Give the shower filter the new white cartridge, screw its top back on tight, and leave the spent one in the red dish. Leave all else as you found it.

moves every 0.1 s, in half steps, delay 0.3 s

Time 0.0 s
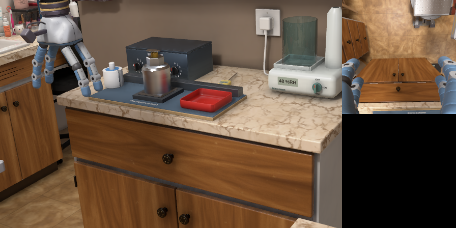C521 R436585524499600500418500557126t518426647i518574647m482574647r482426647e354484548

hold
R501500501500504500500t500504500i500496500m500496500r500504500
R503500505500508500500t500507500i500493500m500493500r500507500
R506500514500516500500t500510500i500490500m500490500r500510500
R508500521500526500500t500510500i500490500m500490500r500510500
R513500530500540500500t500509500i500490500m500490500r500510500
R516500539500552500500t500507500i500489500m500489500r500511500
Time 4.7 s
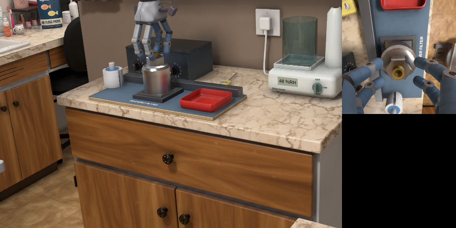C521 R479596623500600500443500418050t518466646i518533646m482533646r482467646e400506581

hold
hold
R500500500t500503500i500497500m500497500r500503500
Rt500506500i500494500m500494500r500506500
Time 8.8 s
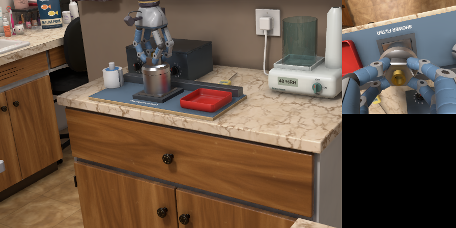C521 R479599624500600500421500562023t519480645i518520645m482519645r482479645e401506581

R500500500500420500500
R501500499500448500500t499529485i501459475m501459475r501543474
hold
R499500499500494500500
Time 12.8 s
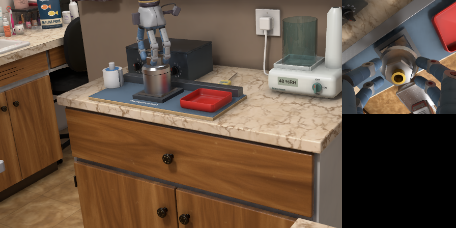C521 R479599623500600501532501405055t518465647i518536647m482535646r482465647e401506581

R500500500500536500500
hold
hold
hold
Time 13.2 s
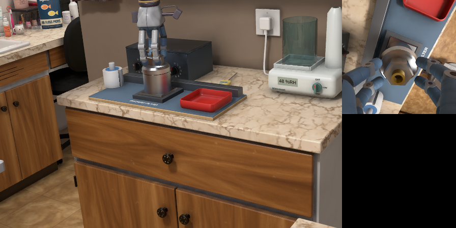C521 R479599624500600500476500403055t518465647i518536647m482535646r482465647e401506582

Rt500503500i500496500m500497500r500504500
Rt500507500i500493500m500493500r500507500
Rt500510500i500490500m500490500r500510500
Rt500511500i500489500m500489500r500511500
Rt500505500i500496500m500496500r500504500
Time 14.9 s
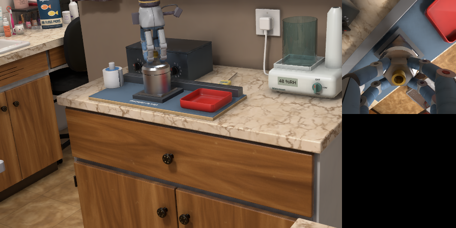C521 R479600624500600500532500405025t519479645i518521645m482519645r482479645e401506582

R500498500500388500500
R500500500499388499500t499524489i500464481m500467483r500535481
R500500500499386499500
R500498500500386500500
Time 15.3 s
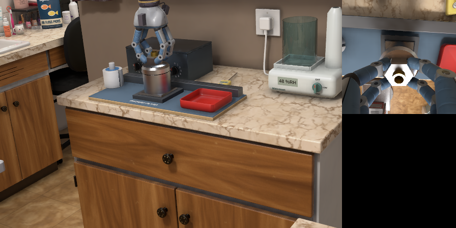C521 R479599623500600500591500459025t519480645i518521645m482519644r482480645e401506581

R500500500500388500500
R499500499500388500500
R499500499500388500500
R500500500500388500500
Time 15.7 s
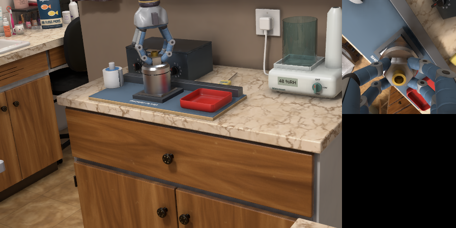C521 R479599624500600500592500540025t519480645i518521645m482520645r482480645e401506582

R500500500500386500500
R499500499499386499500
R499500499499388499500t500521490i500467484m500470485r500532484
R499500499500388500500t500517493i501473488m501476489r501526488
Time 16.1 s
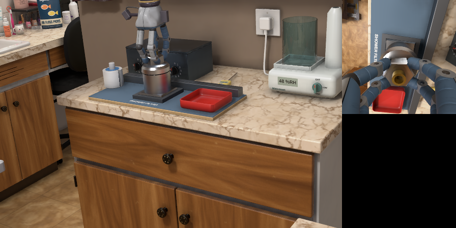C521 R479599624500600500533500594025t519480645i518521645m482520644r482480645e401506581

R500500500500388500500t499520492i501469486m501472487r501530486
R500500500499388499500t499523489i501465482m501468483r501534482
R500500500499386499500t499525488i501463480m501466482r501536481
R499500499500386500500t499519492i501470487m501473488r501529487
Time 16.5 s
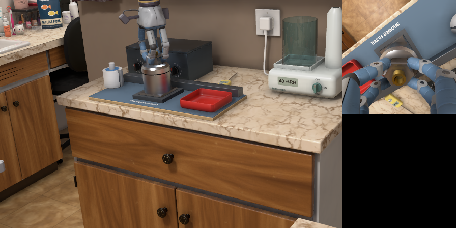C521 R479599623500600501452499588025t519480645i518521645m482520645r482480645e401506581

R499500499500388500500t499516493i501474489m501477490r501525489
R499500499500400500500t499519492i501471487m501473488r501529487
R500500500499422499500t500522490i501467483m501469485r501532484
R500500500499450499500t500525488i501463480m501466482r501536481
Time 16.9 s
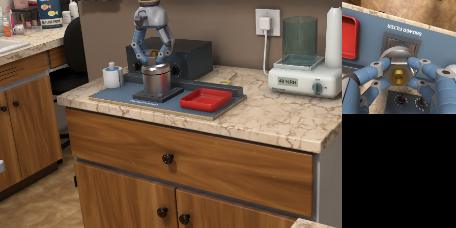C521 R479599624500600501403500524025t519480645i518521645m482520645r482480645e401506581

R500500500500476500500i501463480m501466482r501536481
Rt499522490i501466483m501469484r501533483
Rt499523489i501465482m501468483r501534482
Rt499524489i501463481m501466482r501536481
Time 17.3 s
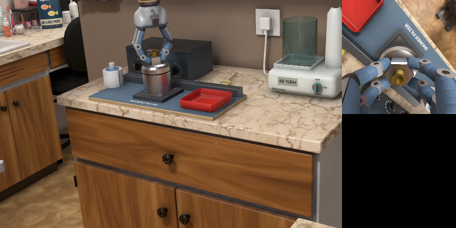C521 R479599624500600500403500475025t519480645i518521645m482519645r482480645e401506582

Rt500513496i500480493m500481493r500520493
R500498497500502500500t501500500i500499500m500499500r500501500
R500498497500504500500t500499500i500501500m500501500r500499500
R500500500500504500500
R500500500500506500500t500500499i500500499r500500499
R500500500500510500500i500501500m500500499
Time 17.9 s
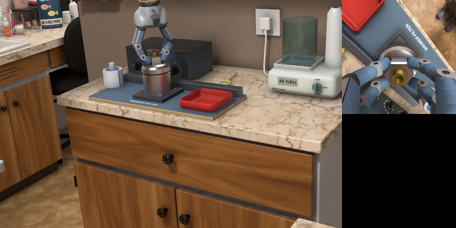C521 R479599624500600500403500475028t519478646i518522646m482521645r482478646e401506581

R500500500500524500500t500496500i500505500m500505500r500496500
R500500500500542500500t499490501i500511501m500511501r500489501
R500500500500564500500t499485501i500512501m500514501r500485501
R500500500500588500500t499491501m500510501r500489501
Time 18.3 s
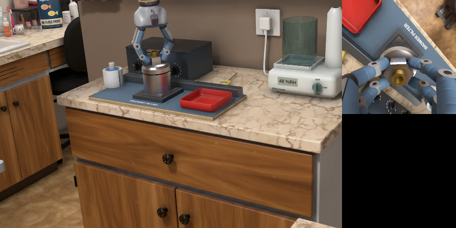C521 R479599624500600500402500481031t519477645i518523645m482522645r482477645e401506581

R500500500501604501500r500495500
R500500500501610501500t500501500m500501501r500500501
R500500500499612501500r500501500
R500500500499612501500
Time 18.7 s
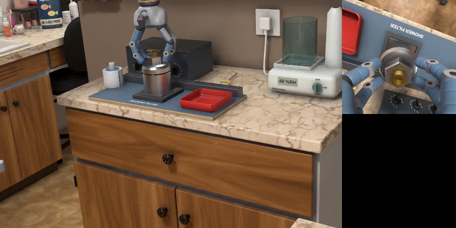C521 R479599624500600500406500534055t518464646i518535646m482535646r482464647e401506581

R500500500500612500500
R500500500501610501500
R500500500501610501500
R501500499500612500500
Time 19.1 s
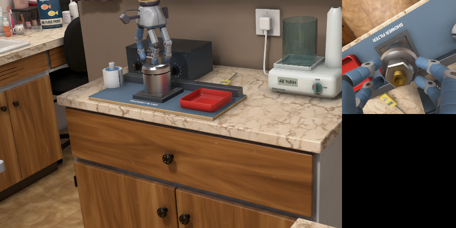C521 R479599623500600500461500592055t518465646i518535646m482535647r482465647e401506582

R500500500500612500500
R499500501500610500500
R500500500501610501500
R500500500501610501500
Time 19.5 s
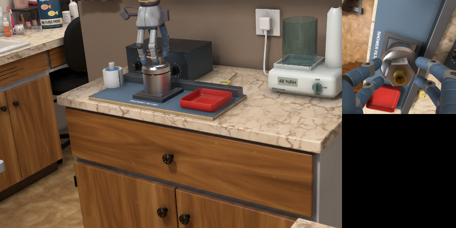C521 R479599623500600500541500591055t518465646i518535646m482535647r482465647e401506581

R500500500500612500500
R500500500500612500500
R500500500500612500500
R500500500501610501500
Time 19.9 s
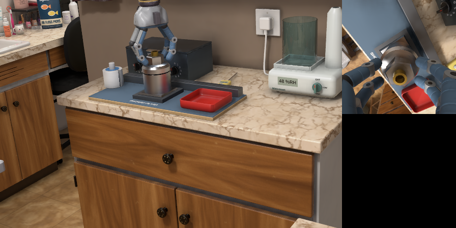C521 R479599623500600500594500533055t518465646i518535646m482535647r482465647e401506581

R500500500501598501500
R501500499500578500500
R500500500500550500500
R499500501500522500500
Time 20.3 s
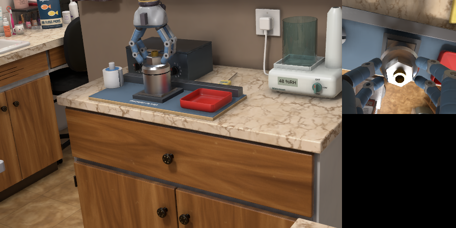C521 R479599624500600501589500454055t518465646i518535646m482535647r482465647e401506581

hold
R500500500
hold
Rt500503500i500497500m500496500r500503500
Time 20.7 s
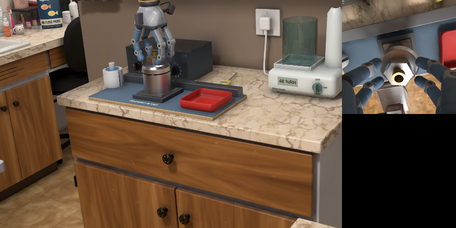C521 R479599624500600500571500429055t518465646i518535646m482535647r482465647e401506581

Rt500507500i500493500m500493500r500507500
Rt500510500i500490500m500490500r500510500
Rt500511500i500488500m500489500r500512500
Rt500505500i500496500m500496500r500504500
Rt500509498i500487497m500485496r500514496
Rt500520492i500471488m500470487r500529488
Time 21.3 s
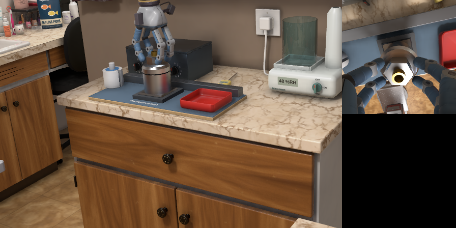C521 R479599623500600500571500429043t518471646i518530646m482530647r482470647e401506581

Rt500522491i500468486m500469485r500531486
R500498500500492500500m500472488r500528488
R500500500500474500500m500473487r500528487
R500500500500452500500t500521492i500470486m500472487r500529487
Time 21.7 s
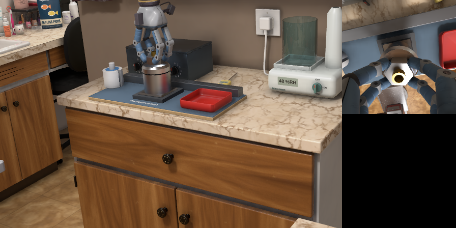C521 R479599623500600500571500429028t518478646i518522646m482520646r482479645e401506581

R500500500500432500500t500519492i500472487m500474488r500527488
R500500500500414500500t499518493i500473488m500476489r500525489
R500500500500402500500t499517494i500474489m500476490r500524490
R499500501499396499500m500477490
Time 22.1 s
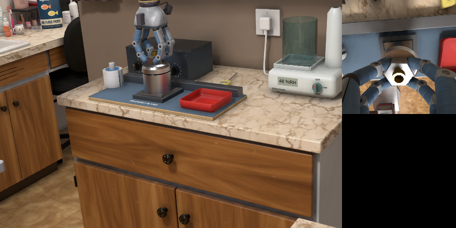C521 R479599623500600500583500444027t519479645i518522646m482519645r482480645e401506581

R499500501499396499500
R497500500500394500500t500518492i500473488m500475489r500525489
R499500499500394500500t500520491i500470486m500473487r500528487
R499500499500394500500t499522490i500467484m500470485r500530485
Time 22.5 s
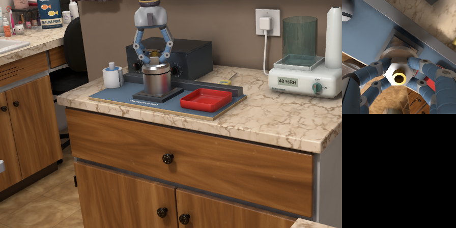C521 R480599623500600500600500509027t519479646i518522646m482519645r482480645e401506581

R500500500500394500500t499522490i500466483m500469484r500532484
R500500500500394500500
R499500499499394499500m500468484
R499500499499394499500t499520492i500469486m500472487r500528487
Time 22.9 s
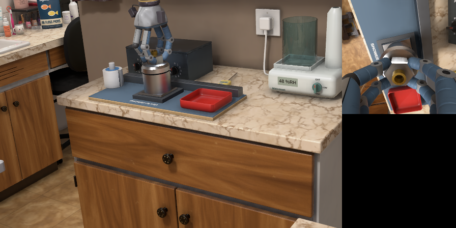C521 R479599623500600500565500576026t519480645i518522646m482519645r482480645e401506581

R497500500500394500500t499522490i500466483m500468484r500531484
R499502501500394500500
R500502500500394500500
R499500499499394499500
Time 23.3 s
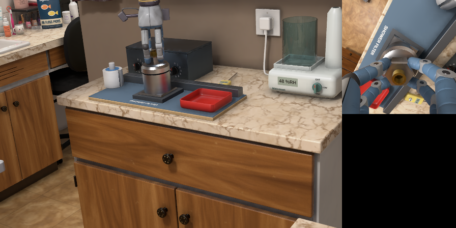C521 R479599623500600500492500600026t519479645i518522646m482519645r482480645e401506581

R499500499499394499500
R499500499500394500500
R500502500500394500500
R500500500500406500500
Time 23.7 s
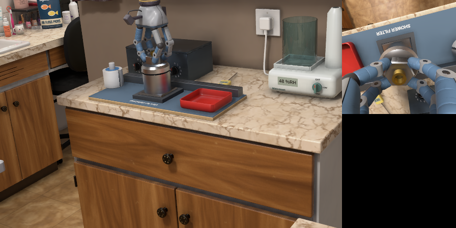C521 R479599624500600500424500565026t519479645i518522646m482519645r482480645e401506581

R500500500499424499500
R500500497500450500500t500520491i500469485m500471486r500528487
R500500497500478500500t500522490i500467484m500469485r500530486
Rt500519492i501470486m501473487r501527488
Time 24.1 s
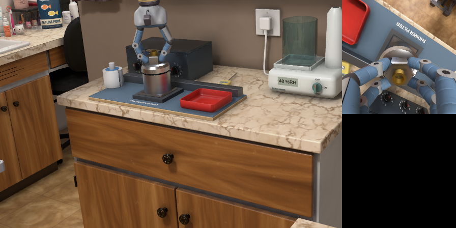C521 R479599624500600500400500496026t519480645i518522646m482519645r482480645e401506581

R500502500500500500500t499522490i501466483m501469485r501531485
Rt499523489i501465482m501468483r501532484
Rt500512496i500481493m500483494r500517494
R500500497500502500500t501500500i500500501m500499500r500500501
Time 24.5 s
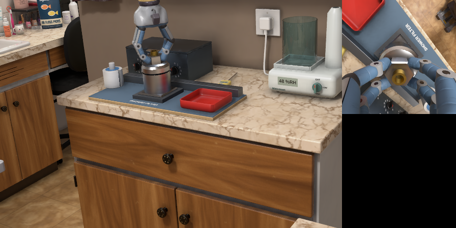C521 R479599624500600500403500474026t519480645i518522646m482519645r482480645e401506581

R500500497500504500500t500499500i500501500m500501500r500499500
R501500499
R501502499500508500500t500500499i500500499m500500499r500500499
R501500499500512500500t500499500i500501500m500500499
R501500499500524500500t500495500i500504500m500504500r500495500
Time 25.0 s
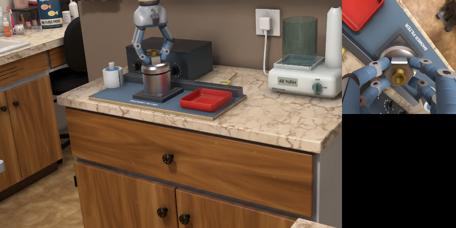C521 R479598624500600500403500475030t519477646i518524646m482521646r482478646e401506581

R500500500500542500500t499490501i500510501m500511501r500489501
R500500500500566500500t499488501i500511501m500516501r500484501
R500500500500590500500t499492501m500511501r500488501
R500500500501604501500i500504500m500505500r500495500
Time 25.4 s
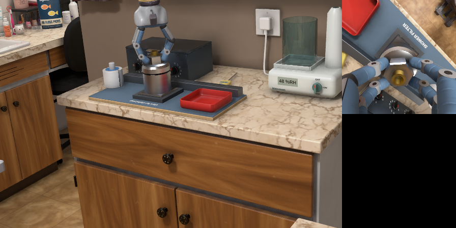C521 R479599623500600500401500488035t519474646i518526646m482524645r482476645e401506581

R500500500501610501500t500499500
R500500500499612501500r500501500
R500500500499612501500
R500500500500610500500
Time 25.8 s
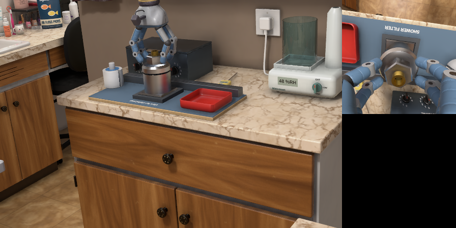C521 R479599623500600501415500552054t518465647i518535647m482536646r482463646e401506581

R500500500501610501500
R499500501501612501500
R500500500500612500500
R500500500500610500500
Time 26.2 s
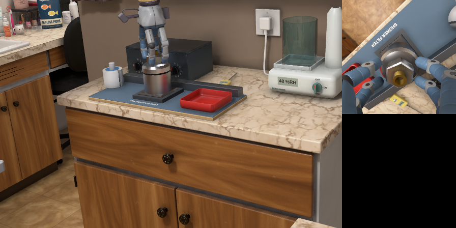C521 R479599623500600500480500598055t518464647i518535647m482535646r482464646e401506581

R500500500500610500500
R500500500501612501500
R500500500501612501500
R500500500500610500500
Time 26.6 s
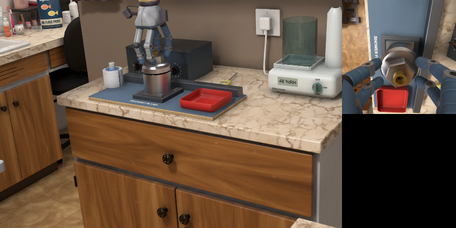C521 R479599623500600500558500581055t518464647i518535647m482535646r482464646e401506581

R500500500500610500500
R500500500500612500500
R500500500501612501500
R500500500501598501500
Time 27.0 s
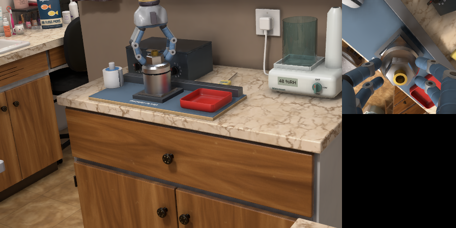C521 R479599624500600500599500513055t518464647i518535647m482535646r482464646e401506581

R500500500500578500500
R500500500500550500500
R500500500500522500500
hold
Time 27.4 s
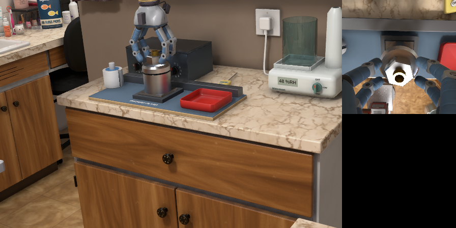C521 R479599623500600501581500441055t518464647i518535647m482535646r482464646e401506581

hold
Rt500502500i500498500m500499500r500501500
Rt500505500i500495500m500495500r500505500
Rt500508500i500491500m500492500r500508500
Rt500510500i500489500m500489500r500511500
Rt500511500i500488500m500488500r500512500
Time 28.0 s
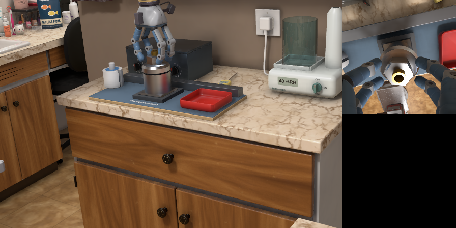C521 R479599623500600500571500429055t518465647i518535647m482535646r482464646e401506581

Rt500505500i500495500m500494500r500510500
Rt500505500m500496500r500504500
Rt500506498i500491497m500493498r500506498
Rt500516494i500476491m500479492r500519492
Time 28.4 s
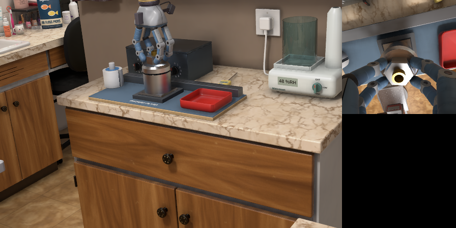C521 R479599623500600500571500429033t518475647i518525647m482525646r482474646e401506581

Rt500521491i500469486m500472488r500527488
R500498500500498500500t500518492i500472488m500477490r500524490
R500498500500482500500t500517494i500474490m500479492r500522492
R500500500500464500500t500516494i500475490m500480492r500521492
R500500500500442500500i500476491m500481493r500520493
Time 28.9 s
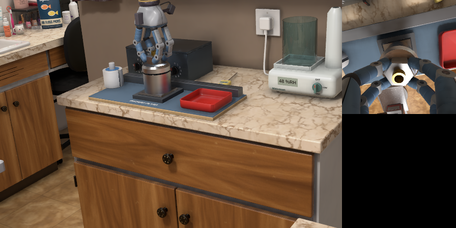C521 R479599623500600500571500429027t519479646i518522646m482519645r482480645e401506581

R500498500500422500500t499515495
R500498500500408500500i500477491m500482493r500519493
R500500500500400500500t499514495
R499500501499396499500
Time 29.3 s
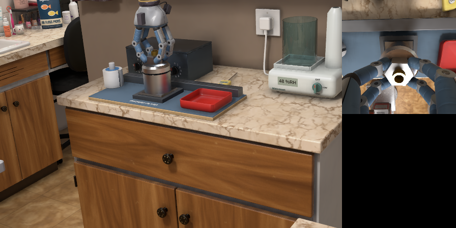C521 R479599623500600500586500449027t519479646i518522646m482519645r482480645e401506581

R499498501499394499500i500478492m500483494r500518494
R497498500500394500500i500477491m500482493r500519493
R499500499500394500500t500513495i500479492m500484494r500517494
R499500499500394500500t500514495i500477492m500482493r500518493
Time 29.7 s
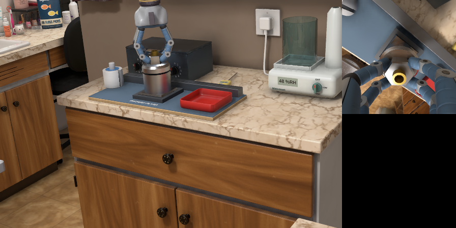C521 R480599623500600500598500518027t519479646i518522646m482519646r482480646e401506581

R500500500500394500500t500516494i500475490m500480492r500521492
R500500500500394500500t500518493i500472488m500477490r500524490
R499500499500394500500i500471488m500476490r500525490
R497500500500394500500
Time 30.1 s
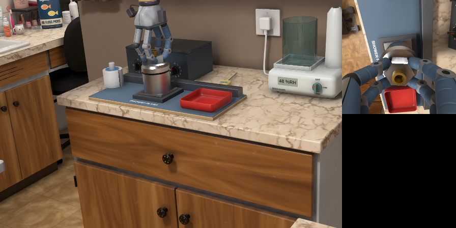C521 R479598623500600500557500582027t519479646i518522646m482520646r482480646e401506581

R497500500500394500500t499518493m500477490r500524490
R500500500499394499500i500472489
R500500500499394499500
R499500499500394500500i500473489m500478491r500523490
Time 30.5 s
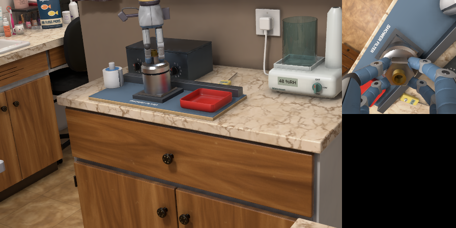C521 R479598623500600500483499599027t519479646i518522646m482519645r482480646e401506581

R499500499500394500500t499512496i501481493m501486495r501515495
R499500499500394500500t499513495i501480492m501485494r501516494
R500500500499398499500t500515495i501477491m501482493r501519493
R500500500499414499500t500513495i501479492m501484494r501517494
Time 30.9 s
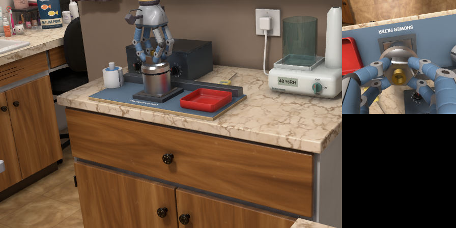C521 R479598624500600500419500558027t519479646i518522646m482519645r482480646e401506581

R500500500500436500500t500516494i501475490m501480492r501520492
R500496497500466500500t499514495i501478492m501483494r501517494
R500494497500488500500t499516494i501476490m501481492r501520492
R500490500t499517493i501473489m501478491r501522491
